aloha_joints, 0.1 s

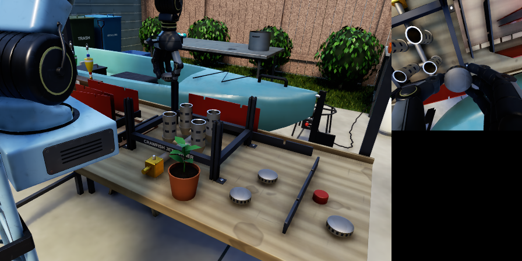R joints -32 30 -9 104 7 46 -64, 652 280 258, 1 2 -100, 11 99 2, 58, tips 0 -39 175, 30 32 177, 0 43 179, -30 31 177. Torso joints 669. Base. Camera -96 -614 544, 65 63 -42, 71 -71 3
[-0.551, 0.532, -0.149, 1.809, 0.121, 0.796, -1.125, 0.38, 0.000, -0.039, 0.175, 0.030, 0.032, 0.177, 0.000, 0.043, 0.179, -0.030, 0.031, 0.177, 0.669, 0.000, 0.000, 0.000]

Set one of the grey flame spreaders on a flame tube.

[-0.491, 0.491, -0.147, 1.906, 0.119, 0.739, -1.198, 0.28, 0.000, -0.026, 0.173, 0.030, 0.030, 0.177, 0.000, 0.026, 0.176, -0.030, 0.028, 0.177, 0.669, 0.000, 0.000, 0.000]
